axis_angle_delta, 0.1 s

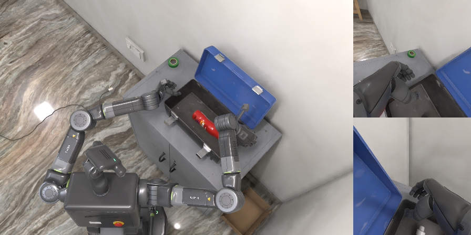R 347 -636 151, 47 -23 -85, -65 -75 -15, 40, tips 15 19 125, 21 74 125, 4 75 126, -12 75 122, -27 76 110. L 568 -302 148, 20 -77 -61, -87 -42 26, 40, tips 15 -19 124, 21 -74 125, 4 -74 125, -12 -75 122, -27 -77 109. Camera -178 -299 1465, 41 -1 -91, 1 -100 1

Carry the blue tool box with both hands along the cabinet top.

right position: -0.1 0.1 -0.9; thumb: 0.0 0.1 0.0; index: 0.0 0.0 0.1; middle: 0.0 0.0 0.0; ring: 0.0 0.0 0.0
left position: -0.1 0.1 -0.6; gripper: 4.0; thumb: 0.0 0.0 0.0; index: 0.0 -0.1 0.0; middle: 0.0 0.0 0.0; ring: 0.0 0.0 0.0; little: 0.0 0.0 0.0
